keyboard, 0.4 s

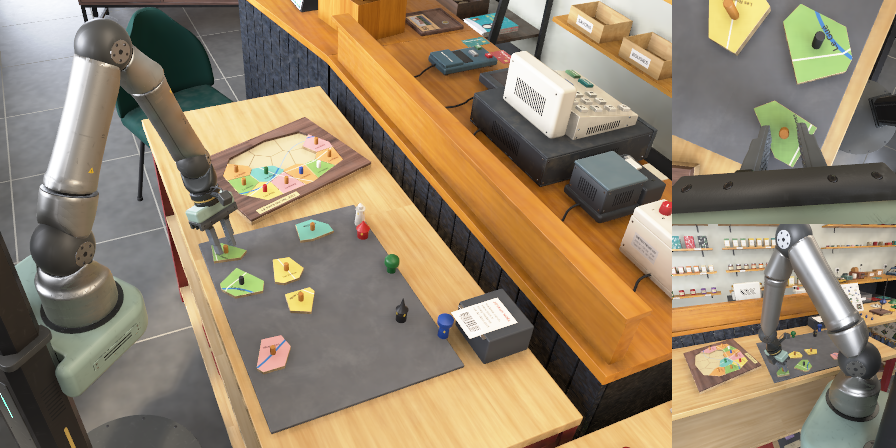R -253 1097 1205, 26 94 -22, -65 -1 -76, 30. Base. Camera 1134, 1 65 76, 100 -1 0

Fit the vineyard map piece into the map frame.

> d1 f3 s1 x30
